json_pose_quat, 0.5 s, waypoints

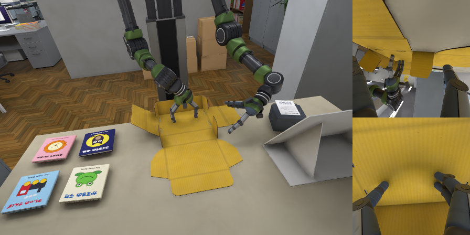R 494 18 18, 1 -1 -100, 5 -100 1, 96, tips 0 -57 145, 12 55 146, -12 56 146. L 602 204 59, -18 -79 -59, 98 -19 -5, 126, tips 0 77 145, 12 -104 128, -12 -102 130. Base. Camera 1246 -61 595, -80 4 -61, 11 99 -8
{"right": {"position": [0.494, 0.018, 0.018], "rotation": [0.004, 1.000, 0.023, 0.003], "gripper": 0.096, "thumb": [0.000, -0.057, 0.145], "index": [0.012, 0.055, 0.146], "middle": [-0.012, 0.056, 0.146]}, "left": {"position": [0.602, 0.204, 0.059], "rotation": [0.272, 0.680, 0.575, -0.364], "gripper": 0.126, "thumb": [0.000, 0.077, 0.145], "index": [0.012, -0.104, 0.128], "middle": [-0.012, -0.102, 0.130]}, "base": [0.000, 0.000, 0.000]}

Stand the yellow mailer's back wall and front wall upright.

{"right": {"position": [0.493, 0.014, 0.004], "rotation": [0.016, 1.000, 0.019, 0.002], "thumb": [0.000, -0.057, 0.146], "index": [0.012, 0.056, 0.147], "middle": [-0.012, 0.057, 0.147]}, "left": {"position": [0.592, 0.153, 0.039], "rotation": [0.271, 0.680, 0.575, -0.365], "middle": [-0.012, -0.103, 0.128]}, "base": [0.000, 0.000, -0.001]}
